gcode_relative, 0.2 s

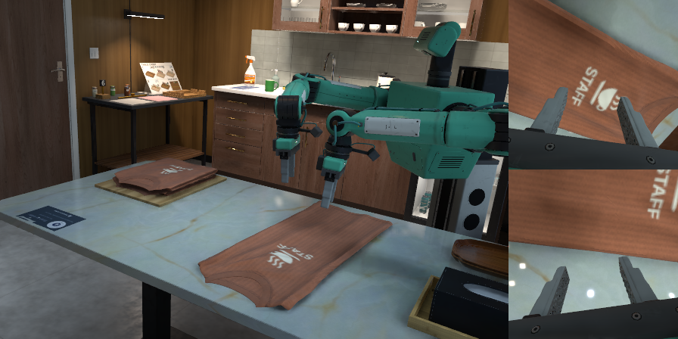R 606 148 942, -7 4 -100, 51 86 0, 60. L 554 351 939, 10 2 -99, 51 86 7, 60. Base. Camera 990 1397 1338, -21 -94 -28, -98 20 6

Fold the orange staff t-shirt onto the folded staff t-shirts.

T1 G91 G1 X14.4 Y15.6 Z2.4 A-1.0 B-1.3 C-7.0 S60.1
T2 G91 G1 X-25.4 Y-0.8 Z2.6 A-0.3 B2.0 C-7.2 S59.8
